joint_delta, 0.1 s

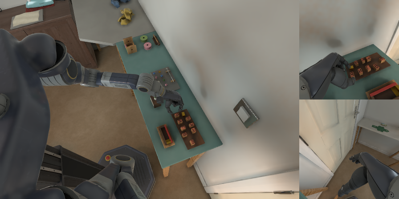R joints -47 27 79 141 -28 -106 33, 345 -328 239, 41 26 -87, 19 -96 -20, 96, tips 15 -12 123, 21 106 124, 4 106 125, -13 107 122, -28 104 102. L joints 70 32 -98 104 26 -55 43, 472 105 87, 0 -38 -92, -100 -1 0, 19, tips 15 -23 124, 16 -70 125, 6 -43 74, -10 -40 66, -21 -39 60. Torso joints 691. Base. Camera 281 -225 855, 10 49 -86, 94 -32 -8

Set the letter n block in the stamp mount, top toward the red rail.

L500500500501500499500495t500495499i500505499m500500500r500500500l501500500 B500500500
